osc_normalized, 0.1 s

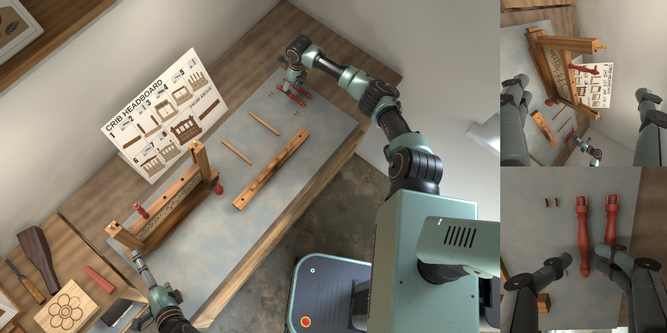R 399 -690 79, 0 1 -100, -50 -87 0, 28, tips 0 -23 145, 12 22 147, -12 21 147. L 660 105 401, 57 -58 -58, 41 -41 82, 126, tips 0 75 145, 12 -74 147, -12 -74 147. Base. Camera 399 172 1415, 7 -36 -93, -98 -19 0

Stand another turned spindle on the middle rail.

[0.003, 0.002, -0.036, 0.000, 0.000, 0.000, 0.59, 0.000, 0.000, 0.000, 0.000, 0.000, 0.000, 0.000, 0.000, 0.000, 0.000, 0.000, 0.000, 0.000, 0.000, 0.000, -1.00, 0.000, 0.000, 0.000, 0.000, 0.000, 0.000, 0.000, 0.000, 0.000, 0.000, 0.000, 0.000]
